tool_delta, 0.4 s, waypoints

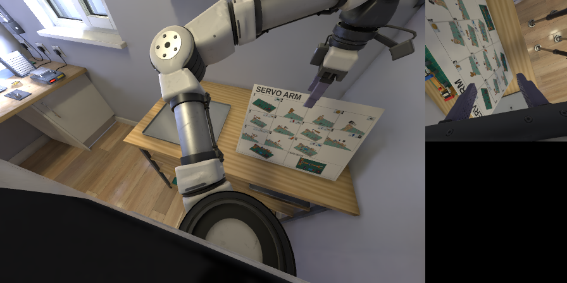R 273 239 333, 0 100 0, -48 0 -88, 70. Base. Head 18 54. Camera 571, 0 81 59, 100 0 0

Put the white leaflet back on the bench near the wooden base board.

done
